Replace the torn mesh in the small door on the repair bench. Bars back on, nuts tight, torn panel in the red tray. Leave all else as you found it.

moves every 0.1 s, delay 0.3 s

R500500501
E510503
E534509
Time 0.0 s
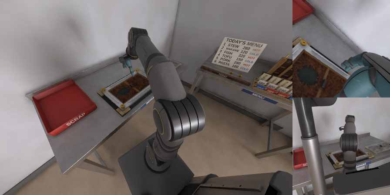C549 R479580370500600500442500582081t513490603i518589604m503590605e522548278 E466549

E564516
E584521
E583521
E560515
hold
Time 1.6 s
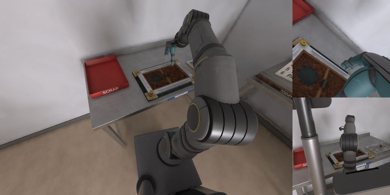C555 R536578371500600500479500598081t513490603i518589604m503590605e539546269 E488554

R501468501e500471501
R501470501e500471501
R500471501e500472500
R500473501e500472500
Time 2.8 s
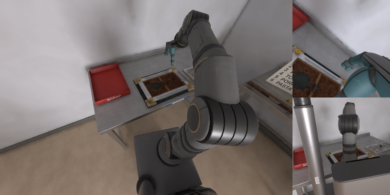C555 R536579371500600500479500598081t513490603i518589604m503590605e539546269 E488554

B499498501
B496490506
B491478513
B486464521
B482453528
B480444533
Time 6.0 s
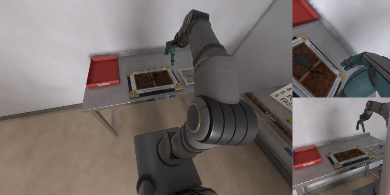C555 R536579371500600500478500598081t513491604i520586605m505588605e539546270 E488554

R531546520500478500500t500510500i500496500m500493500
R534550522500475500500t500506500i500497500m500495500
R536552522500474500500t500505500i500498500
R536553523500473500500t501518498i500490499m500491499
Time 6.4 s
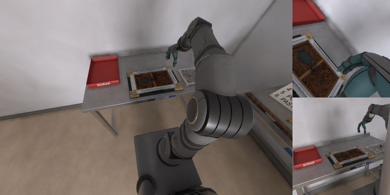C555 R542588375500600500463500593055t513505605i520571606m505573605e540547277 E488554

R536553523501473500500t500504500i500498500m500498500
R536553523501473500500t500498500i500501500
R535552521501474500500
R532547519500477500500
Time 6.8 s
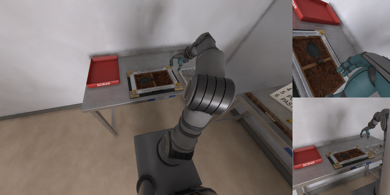C555 R553605382500600499438501578037t513516604i520565605m505567605e544551294 E488554

R527541516500480500500
R520530512500485500500
R514521508501490500500
R508511505
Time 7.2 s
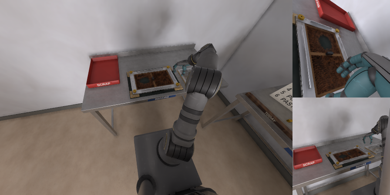C555 R564621389500600500418500558045t513511604i520568605m505569605e553562310 E488554

hold
R501501501500499499500
hold
hold
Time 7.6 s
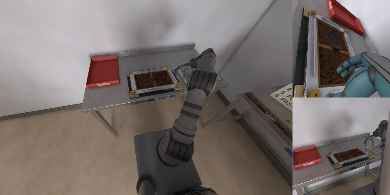C555 R569628392500600500412499548045t513511604i520568605m505569605e556568315 E488554

hold
hold
hold
R499499501
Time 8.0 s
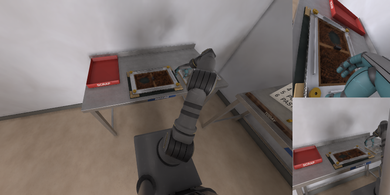C555 R569628392500600500412500548045t513511604i520568605m505569605e556568315 E488554

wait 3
R500501500500504500500
R501502500500508500500
R501505500500516500500
R501508500500524500500
R500512500500532500500
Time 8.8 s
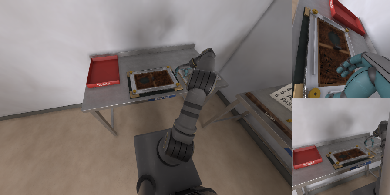C555 R569629392500600500413500549045t513511604i520568605m505569605e556567314 E488554

R500514500500538500500
R501515500500541500500
R501515500500542500500
R501515500500542500500
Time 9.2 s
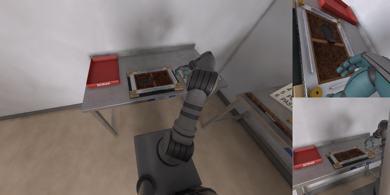C555 R569631392500600500429500571045t513511604i520568605m505569605e552562310 E488554

R501515500501542500500
R501514501501539500500
R501513501501535500500
R501509501500527500500
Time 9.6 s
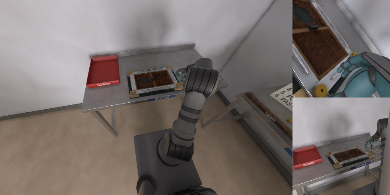C555 R569637392500600499469500595045t513511604i520568605m505569605e546557305 E488554

R501506501500519500500
hold
hold
R500501500
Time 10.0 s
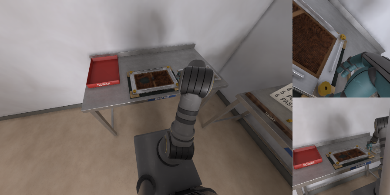C555 R570641392499600500507500600045t513510604i520568605m505569605e541556304 E488554

hold
hold
hold
hold
hold
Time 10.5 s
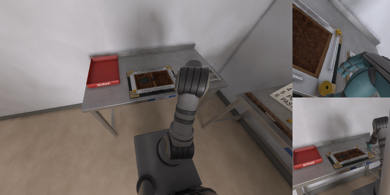C555 R570641392499600500512500599045t513510604i520568605m505569605e540556304 E488554

R500500500
R500501500
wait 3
R501503500t500503500i500497500m500497500
R502507500t500505500i500495500m500495500
R502513500m500495500
R502518500t500505500i500495500m500495500
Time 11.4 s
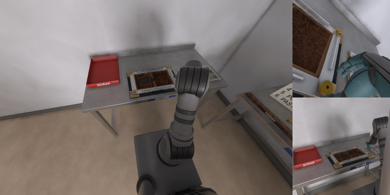C555 R570642392499600500512500599045t513511604i520568605m505568605e540556304 E488554

R502519500t500504500i500495500m500495500
R501518500t500504500i500495500m500495500
R500513500t500504500i500495500m500495500
R500509500t500504500i500495500m500495500
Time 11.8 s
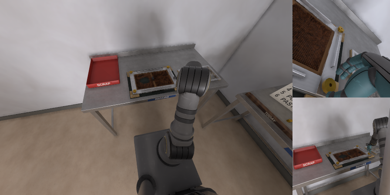C555 R570647392499600500512500599033t513516605i520562605m505562605e542558306 E488554

R500505500t500504500i500495500m500495500
Rt500504500i500500499m500495500
Rt500505500i500501500m500500499
Rt500505499i500495499m500498499
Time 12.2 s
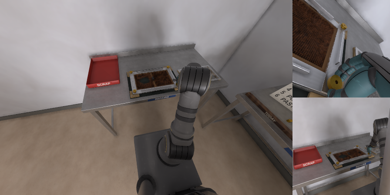C555 R570650392499600500512500599024t513520605i520558606m505556605e543559307 E488554

Rt500513496i499489498m500493497
R500500501500498500500t501519493i498485496m500489496
R500501501500487500500t501519493
R500500501500473500500t502520493i498486496m499490496
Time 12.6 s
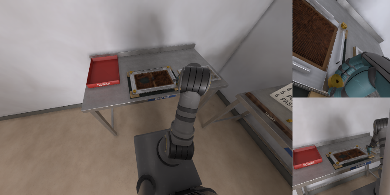C555 R570650392499600500512500599021t513523604i520557606m505556605e544559307 E488554

R500500501500462500500t502521493e525508505
R500500501500455500500t503523492i498485496m499489496
R499500500500449500500m500490496
R499500500500442500500
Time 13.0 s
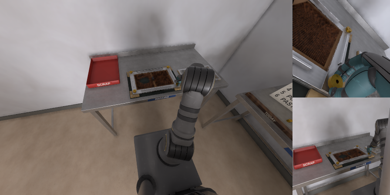C555 R570651392500600500490500599019t513523604i520556605m505554605e549560308 E488554

R499500500501437500500
R499500499500438500500
R500500498500455500500
R500500498500475500500
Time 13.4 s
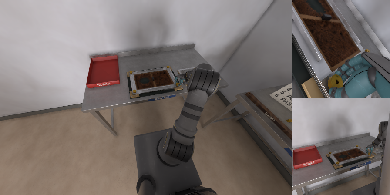C555 R570650393500600500435500576019t512523604i520555606m505553605e557567314 E488554

hold
hold
hold
R499500502t503518494i499489496m500493497
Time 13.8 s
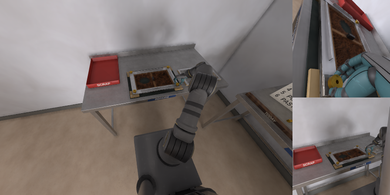C555 R570650392500600501410500544019t512523604i520556606m505553605e562575318 E488554

R498500506t501506499i500496499m500497499
R494500512t500499500i500501500m500501500
R489500518i499502500m500502500
R482500519t499500499i499503500m500504500
R477500516t499501499i500504500m500504500
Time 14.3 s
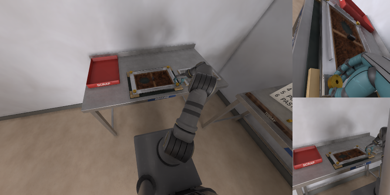C555 R570650393500600500410500544020t513522605i520555606m505553605e562577320 E488554

R474499508t501500499i500506500m500506500
R475499501t503495500i500510500m500511501
R480499493t505491500i500511500m500512501
R488499486t506491500
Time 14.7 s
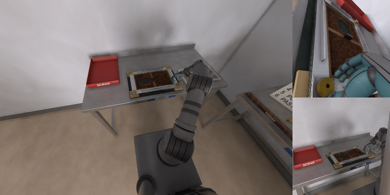C555 R565651398500600500410500544029t509516604i520559606m505556604e559579322 E488554

R498499483t507491500i500503500m500505500
R507499482t508491500
R515500487t507489500
R521501493t504488500
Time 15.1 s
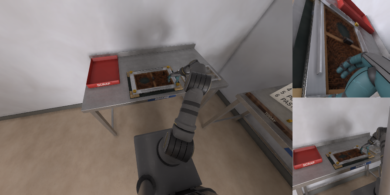C555 R559650397500600501410500543043t509513604i520570606m505568605e558574319 E488554

R520501502t499488500
R517500510t495492500
R508499515t495499500
R501499517t495504501
